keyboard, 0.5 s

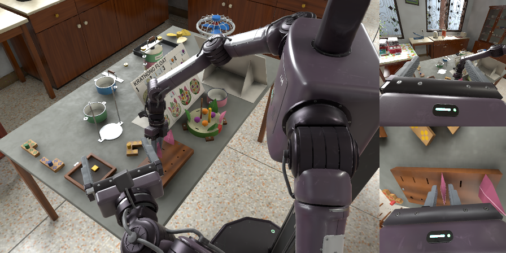R -139 981 827, -3 94 -33, 53 30 80, 25. L -144 451 368, -41 7 91, 91 0 41, 110. Base. Camera 1041, 0 71 70, 100 0 0

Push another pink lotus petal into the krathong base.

R> f5 s1
